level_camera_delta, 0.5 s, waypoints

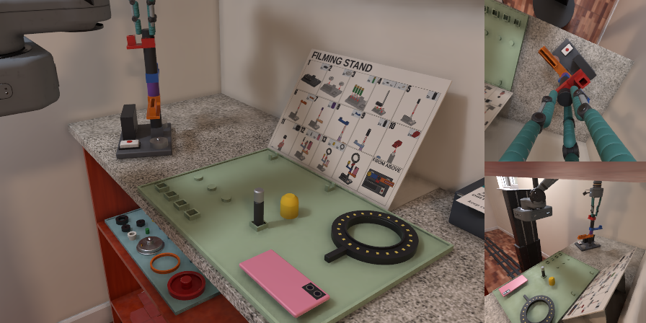R -252 180 1208, 0 100 0, -99 0 -16, 31. Camera 1386, 0 43 90, 100 1 0

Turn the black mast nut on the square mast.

R499500501501623500495
